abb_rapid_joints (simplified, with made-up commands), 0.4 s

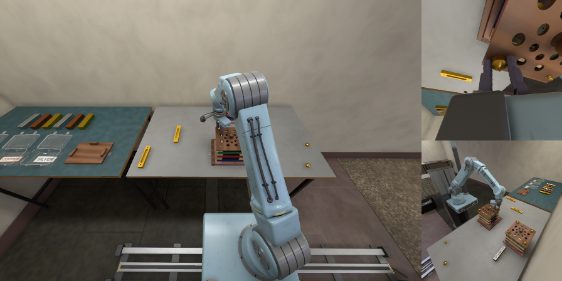R joints -22 41 -12 88 -7 61 45, 612 139 160, 0 0 -100, -82 -57 0, 24. Torso joints 507. Base. Camera 19 185 712, 66 0 -75, 0 -100 0
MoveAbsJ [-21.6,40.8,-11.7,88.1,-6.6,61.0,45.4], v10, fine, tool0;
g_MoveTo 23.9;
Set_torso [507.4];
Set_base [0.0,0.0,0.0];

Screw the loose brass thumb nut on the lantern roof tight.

MoveAbsJ [-29.8,43.0,-26.9,88.1,5.1,64.4,88.2], v200, fine, tool0;
g_MoveTo 14.5;
Set_base [0.0,0.1,0.0];
